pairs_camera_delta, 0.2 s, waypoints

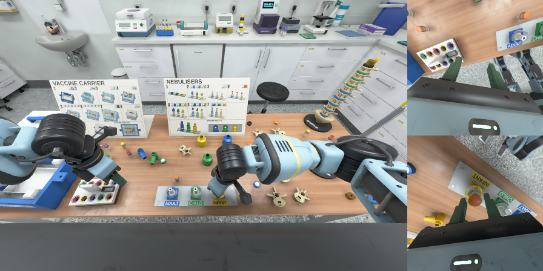R 64 200 510, -3 64 77, -69 54 -48, 40. L -285 134 436, 1 64 77, 88 37 -31, 59. Base. Head 0 50. Camera 593, 0 -64 -77

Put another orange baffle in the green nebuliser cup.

R: position x=+3 y=-19 z=-16 rotation rx=+0.6 ry=+0.6 rz=+0.0 | L: position x=+0 y=+0 z=+0 rotation rx=-0.2 ry=+0.3 rz=+0.2 | base forward=+0 left=+0 turn_left=+0.0 | head pan=+0.0 tilt=-0.4
